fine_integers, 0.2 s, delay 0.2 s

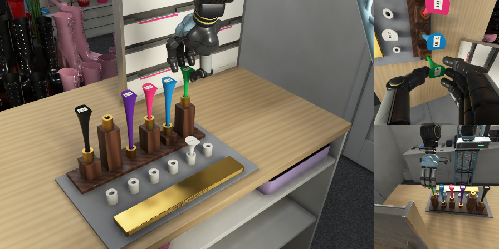R 881 -175 242, 38 -2 -92, 92 14 38, 34, tips 0 -27 176, 30 22 177, 0 31 179, -30 22 177. Camera 34 353 736, 70 -44 -57, -51 -86 3
88094,-17467,24214,18524,21163,3454,3424,0,-2701,17574,3034,2201,17698,0,3053,17860,-3034,2182,17718

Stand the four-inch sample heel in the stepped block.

88053,-17446,23085,18474,21245,3574,1936,0,-2007,17382,3034,2191,17703,0,1979,17579,-3034,2172,17723
